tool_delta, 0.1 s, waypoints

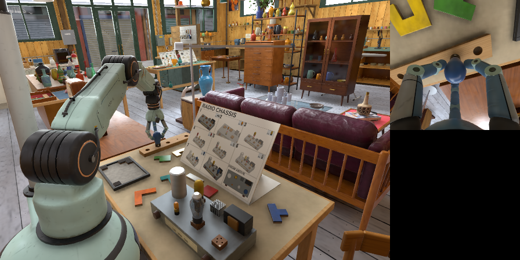R -224 485 1124, 0 100 -1, -98 0 20, 38, tips 0 -27 147, 24 14 147, -23 13 147. Base. Camera 565, -2 38 92, 100 5 0

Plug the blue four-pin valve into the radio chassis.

R500500500500500501483t500519491i477486487m522487488 B500500500
